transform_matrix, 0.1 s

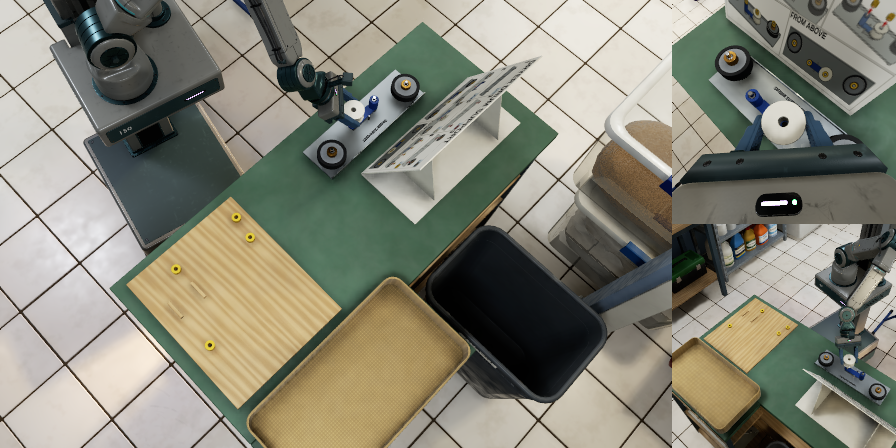R 450 443 86, 31 55 -78, 87 -50 -1, 55. Base. Camera 1082 -72 1486, -27 21 -94, 53 84 4
matrix: 0.388 0.868 0.311 0.450 0.671 -0.497 0.550 0.443 0.632 -0.005 -0.775 0.086; gripper: 0.055
base: 0.000 0.000 0.000

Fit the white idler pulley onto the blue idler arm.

matrix: 0.388 0.867 0.312 0.451 0.670 -0.498 0.551 0.445 0.633 -0.005 -0.774 0.076; gripper: 0.045
